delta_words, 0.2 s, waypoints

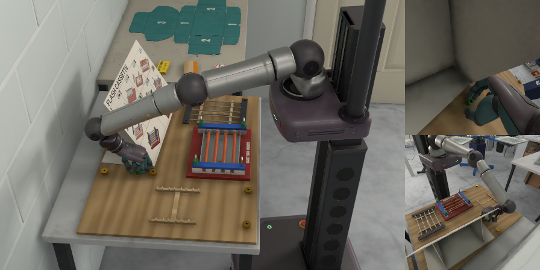R -245 1314 1433, 0 100 0, 98 0 17, 24, tips 15 27 124, 24 67 125, 7 66 126, -10 40 66, -22 39 60. Base. Camera 1345, -1 63 78, 100 1 0

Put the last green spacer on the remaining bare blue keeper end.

R right 0 close 9t500504500i500495500m500494499r500500499l500500500 B500500500
